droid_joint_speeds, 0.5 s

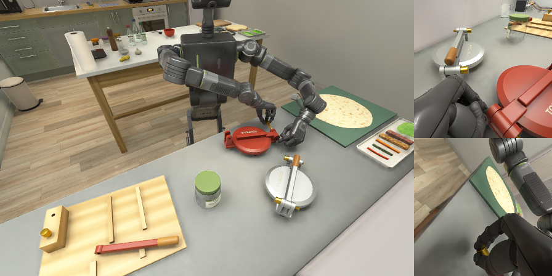R joints 102 -5 -111 85 -63 23 140, 372 242 994, 23 21 -95, -35 93 12, 8, tips 15 35 124, 23 52 125, 6 63 125, -10 43 56, -22 42 51. L joints 46 58 -43 89 100 -58 6, 503 256 975, -19 -54 -82, -94 33 0, 0, tips 21 -44 80, 18 -48 125, 6 -44 74, -10 -40 66, -22 -38 60. Torso joints 337. Base. Camera 1088 -159 1593, -73 10 -68, 15 99 -1

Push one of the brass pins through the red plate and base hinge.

[0.06, 0.03, -0.07, 0.05, -0.31, -0.16, 0.56, 1.00, 0.000, 0.000, 0.000, 0.000, 0.000, 0.000, 0.000, 0.000, 0.000, 0.000, 0.000, 0.000, 0.000, 0.000, 0.000, -0.05, 0.07, 0.02, 0.08, 0.03, 0.03, 0.01, 1.00, 0.000, 0.000, 0.000, 0.000, 0.000, 0.000, 0.000, 0.000, 0.000, 0.000, 0.000, 0.000, 0.000, 0.000, 0.000, -0.002, 0.000, 0.000, 0.000]
